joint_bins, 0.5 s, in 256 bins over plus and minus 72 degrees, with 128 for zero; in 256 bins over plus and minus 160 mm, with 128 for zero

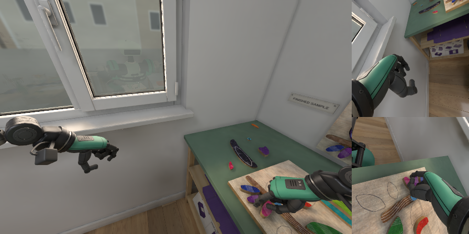R joints 33 102 -43 125 107 -46 -40, 363 -320 843, -9 -14 -99, 51 84 -17, 0, tips 33 78 95, 29 110 121, 5 40 64, -10 37 59, -22 37 55. L joints 75 90 -64 126 95 -55 -6, 437 270 945, -1 0 -100, -77 64 1, 17, tips 17 -25 106, 17 -69 108, 6 -43 74, -10 -40 66, -21 -39 60. Torso joints 213. Base. Camera 167 3 1289, 88 4 -48, 4 -100 -1

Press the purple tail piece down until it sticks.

129 123 132 120 130 121 125 0 128 128 128 128 128 128 128 128 128 128 128 128 128 128 128 128 128 128 128 128 128 128 45 128 128 128 128 128 128 128 128 128 128 128 128 128 128 128 128 128 128 128
